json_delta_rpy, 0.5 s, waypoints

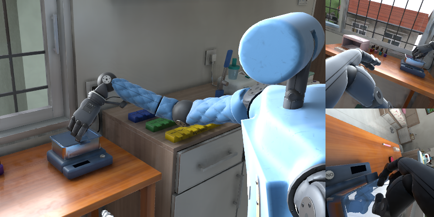R 689 -431 826, 42 -9 -90, 22 98 0, 5, tips 17 31 108, 25 61 109, 6 44 75, -13 40 66. L 448 42 841, 5 -86 -51, -96 10 -25, 96, tips 17 13 122, 29 -106 123, 6 -107 125, -18 -107 121. Camera 356 688 1381, 3 -93 -36, -100 -5 4

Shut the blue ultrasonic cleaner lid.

{"right": {"position": {"x": -8.9, "y": 5.4, "z": 21.2}, "rotation": {"roll": 0.0, "pitch": 0.3, "yaw": -1.0}, "grip": 0.29, "thumb": {"thumb_x": 0.5, "thumb_y": -13.9, "thumb_z": -0.1}, "index": {"index_x": 1.9, "index_y": 18.9, "index_z": 0.1}, "middle": {"middle_x": 0.0, "middle_y": 0.1, "middle_z": -0.6}, "ring": {"ring_x": -0.1, "ring_y": 0.3, "ring_z": -0.1}}, "left": {"position": {"x": 0.1, "y": -0.2, "z": -0.1}}}
